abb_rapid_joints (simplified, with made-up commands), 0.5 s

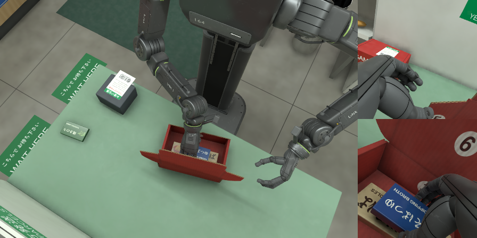R joints 13 10 -60 97 -11 -63 58, 403 77 48, 3 17 -98, 98 19 6, 50, tips 13 8 104, 17 70 106, 3 70 105, -10 70 102, -23 68 91. L joints -44 68 11 126 7 -11 122, 424 288 231, 40 -76 -51, -88 -47 1, 36, tips 13 -15 105, 18 -64 106, 4 -64 105, -10 -64 102, -23 -66 92. Torso joints 812. Base. Camera 682 130 1080, -34 -15 -93, -43 90 1
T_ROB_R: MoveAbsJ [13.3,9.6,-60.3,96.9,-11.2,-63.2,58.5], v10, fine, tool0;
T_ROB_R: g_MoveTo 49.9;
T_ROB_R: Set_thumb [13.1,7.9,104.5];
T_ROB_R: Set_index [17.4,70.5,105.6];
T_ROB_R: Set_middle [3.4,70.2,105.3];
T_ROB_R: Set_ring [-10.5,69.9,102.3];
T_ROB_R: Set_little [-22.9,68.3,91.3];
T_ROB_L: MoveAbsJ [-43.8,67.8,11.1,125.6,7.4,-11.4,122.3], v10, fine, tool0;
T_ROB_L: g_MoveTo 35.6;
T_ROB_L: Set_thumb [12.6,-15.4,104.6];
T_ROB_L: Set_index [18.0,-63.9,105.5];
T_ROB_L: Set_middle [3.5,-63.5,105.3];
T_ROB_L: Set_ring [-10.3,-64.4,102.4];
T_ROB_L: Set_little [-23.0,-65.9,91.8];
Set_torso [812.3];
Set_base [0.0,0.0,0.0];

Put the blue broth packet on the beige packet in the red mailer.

T_ROB_R: MoveAbsJ [13.4,9.3,-60.2,93.7,-9.9,-60.9,58.1], v40, fine, tool0;
T_ROB_R: g_MoveTo 55.6;
T_ROB_R: Set_thumb [13.1,5.5,104.6];
T_ROB_R: Set_index [17.4,74.0,105.7];
T_ROB_R: Set_middle [3.3,73.6,105.5];
T_ROB_R: Set_ring [-10.5,73.5,102.3];
T_ROB_R: Set_little [-22.8,71.4,91.3];
T_ROB_L: MoveAbsJ [-43.8,67.8,11.1,125.5,7.4,-11.4,122.3], v10, fine, tool0;
T_ROB_L: g_MoveTo 35.8;
T_ROB_L: Set_thumb [12.7,-15.1,104.6];
T_ROB_L: Set_index [18.1,-63.8,105.5];
T_ROB_L: Set_ring [-10.4,-65.1,102.3];
T_ROB_L: Set_little [-22.9,-65.7,91.8];
Set_base [0.1,-0.1,0.0];
